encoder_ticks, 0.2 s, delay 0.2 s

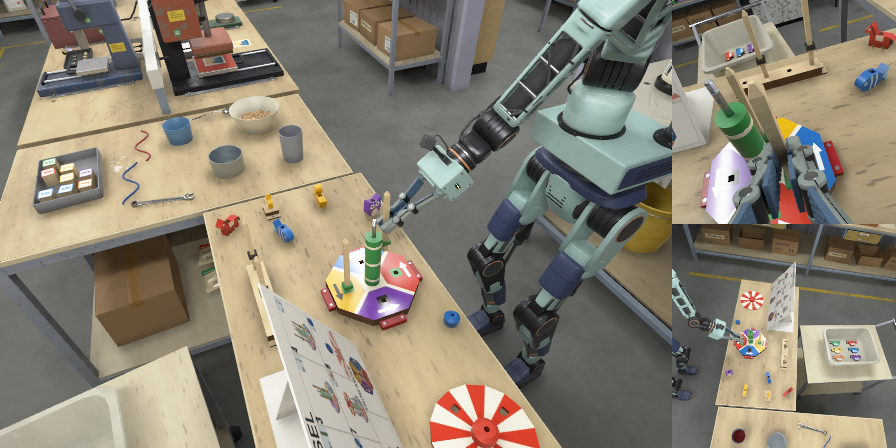R joints -42 40 -36 132 -6 -38 -150, 596 56 139, 80 0 -60, 0 -100 0, 9. Torso joints 429. Base. Camera 915 628 743, -24 -69 -68, -93 36 -3
1571,2499,1636,3553,1981,1618,339,9,429,0,0,2048

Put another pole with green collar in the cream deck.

1500,2535,1652,3545,2087,1624,319,0,428,0,0,2048
